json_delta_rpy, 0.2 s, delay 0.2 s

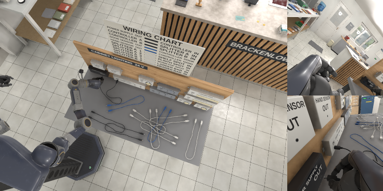R 680 -145 87, 69 0 -73, -1 -100 0, 0, tips 15 36 123, 16 57 124, 7 45 63, -10 43 56, -22 42 51. L 397 447 179, 34 -93 -14, -94 -34 0, 18, tips 15 -24 124, 15 -70 126, 6 -43 75, -10 -40 66, -22 -39 59. Base. Camera 258 -663 1402, 29 10 -95, 34 -94 0

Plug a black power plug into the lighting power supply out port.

{"right": {"position": {"x": 4.4, "y": 1.1, "z": -0.3}, "rotation": {"roll": 1.2, "pitch": 0.9, "yaw": -1.7}, "thumb": {"thumb_x": 0.7, "thumb_y": 0.5, "thumb_z": -0.9}}}
